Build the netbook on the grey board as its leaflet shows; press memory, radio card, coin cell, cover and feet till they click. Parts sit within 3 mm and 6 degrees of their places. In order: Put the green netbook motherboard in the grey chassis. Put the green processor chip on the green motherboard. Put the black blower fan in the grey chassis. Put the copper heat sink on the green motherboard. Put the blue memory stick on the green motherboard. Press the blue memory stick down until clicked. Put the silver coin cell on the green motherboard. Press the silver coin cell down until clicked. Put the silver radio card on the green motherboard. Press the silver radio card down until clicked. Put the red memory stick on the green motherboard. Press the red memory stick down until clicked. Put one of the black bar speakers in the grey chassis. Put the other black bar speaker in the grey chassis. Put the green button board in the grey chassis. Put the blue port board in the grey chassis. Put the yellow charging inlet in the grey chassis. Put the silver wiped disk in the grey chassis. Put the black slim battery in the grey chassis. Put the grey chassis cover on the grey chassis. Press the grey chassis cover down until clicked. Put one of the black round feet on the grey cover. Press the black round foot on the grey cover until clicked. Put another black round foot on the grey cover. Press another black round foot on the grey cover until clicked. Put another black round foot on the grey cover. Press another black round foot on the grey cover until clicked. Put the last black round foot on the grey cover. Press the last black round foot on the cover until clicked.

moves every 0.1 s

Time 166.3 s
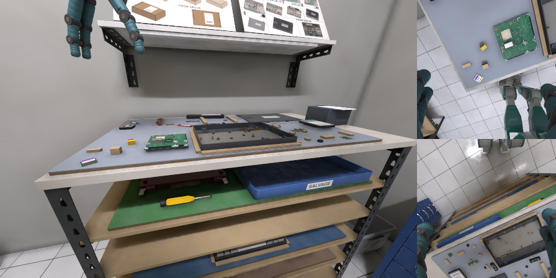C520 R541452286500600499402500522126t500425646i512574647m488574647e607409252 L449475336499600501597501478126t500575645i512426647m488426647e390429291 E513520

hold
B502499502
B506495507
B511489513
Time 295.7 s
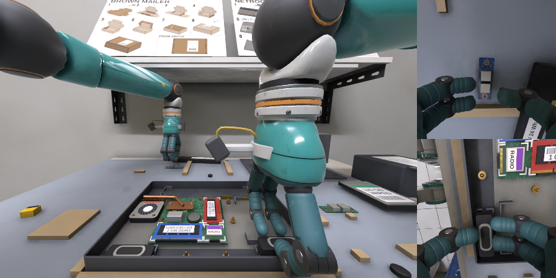C508 R520532286500600499500501600012t500484630i512513631m488513631e593456297 L471530369500600500507500600022t500520630i512481631m488481631e434467304 E500508

Rt500498500i500502500m500502500
Rt500497500i500503500m500503500
Rt500495500i500506500m500506500
Rt500498500
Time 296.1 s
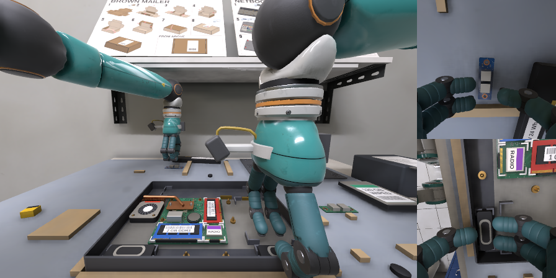C508 R520532286500600499500501600017t500481630i512515631m488515631e593456297 L471530369500600500507500600022t500520630i512481631m488481631e434467304 E500508

Rm500503500
hold
R500498500
R500495500
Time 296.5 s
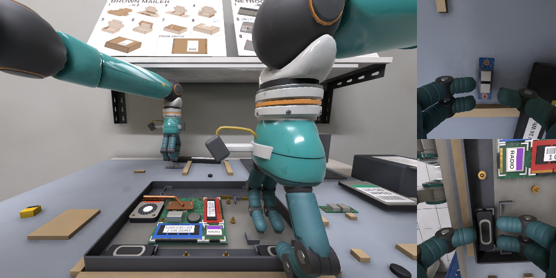C508 R520532286500600499500501600021t500480630i512519631m488518631e593455297 L471530369500600500507500600022t500520630i512481631m488481631e434467304 E500508

R500492500
R500491500
R500493500
hold
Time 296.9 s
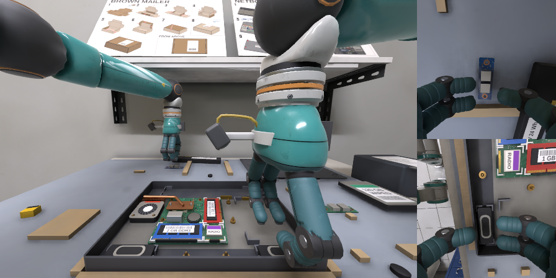C508 R520528286500600499500501600021t500480630i512519631m488518631e593453296 L471530369500600500507500600022t500520630i512481631m488481631e434467304 E500508

hold
R500500500
hold
R502500501500497500500t500499500i500501500m500501500
R504500503500491500500
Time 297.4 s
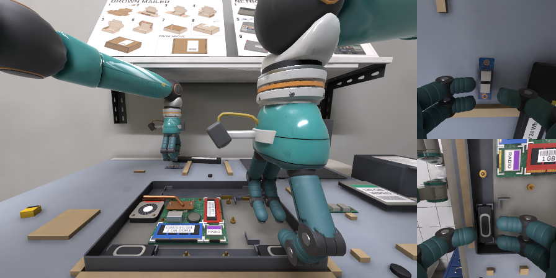C508 R521528286500600499496501600022t500480630i512519631m488519631e594453296 L471530369500600500507500600022t500520630i512481631m488481631e434467304 E500508

R509501505500481500500
R515501508500468500500
R520501511500458500500
R523501513500452500500e522496486
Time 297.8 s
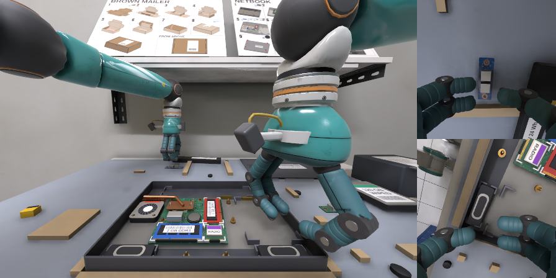C508 R528529290500600499449501586023t500479630i512519631m488519631e600454293 L471530369500600500507500600022t500520630i512481631m488481631e433467304 E500508

R523501513500450500500
R523501513500449500500
R523502513500448499500
R523501514500448499500
